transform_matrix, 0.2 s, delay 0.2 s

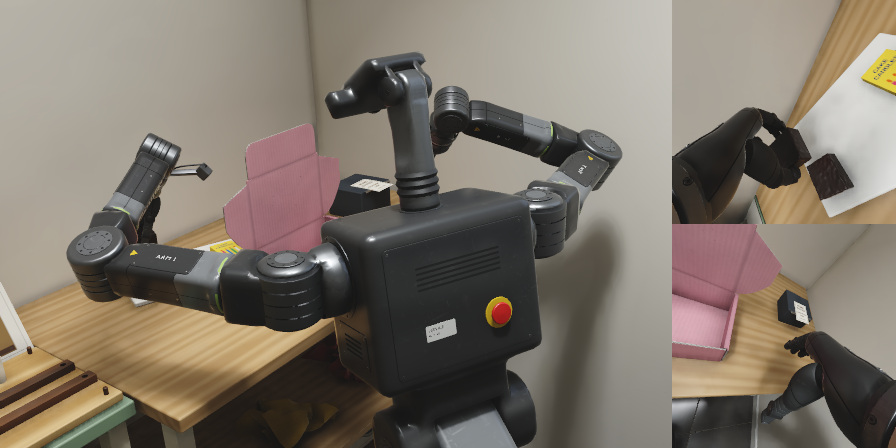R 448 -231 143, 0 0 -100, 100 0 0, 96, tips 15 -12 123, 21 106 124, 4 106 125, -13 107 122, -28 104 102. L 646 331 114, 1 29 -96, -100 0 -1, 54, tips 15 -12 125, 23 -81 126, 6 -81 125, -10 -41 61, -21 -40 55. Base. Camera -907 560 701, 85 -37 -37, -42 -90 -8
right matrix: 0.000 1.000 -0.003 0.448 1.000 0.000 0.001 -0.231 0.001 -0.003 -1.000 0.143; gripper: 0.096; thumb: 0.015 -0.012 0.123; index: 0.021 0.106 0.124; middle: 0.004 0.106 0.125; ring: -0.013 0.107 0.122; little: -0.028 0.104 0.102
left matrix: 0.000 -1.000 0.006 0.646 -0.956 0.002 0.293 0.331 -0.293 -0.006 -0.956 0.114; gripper: 0.054; thumb: 0.015 -0.012 0.125; index: 0.023 -0.081 0.126; middle: 0.006 -0.081 0.125; ring: -0.010 -0.041 0.061; little: -0.021 -0.040 0.055
base: 0.000 0.000 0.000

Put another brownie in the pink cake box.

right matrix: 0.001 1.000 -0.002 0.448 1.000 -0.001 0.000 -0.231 0.000 -0.002 -1.000 0.143
left matrix: -0.180 -0.982 0.049 0.549 -0.940 0.187 0.286 0.324 -0.291 0.006 -0.957 0.153; gripper: 0.039; thumb: 0.015 -0.015 0.124; index: 0.023 -0.080 0.125; middle: 0.006 -0.080 0.125; ring: -0.010 -0.040 0.061
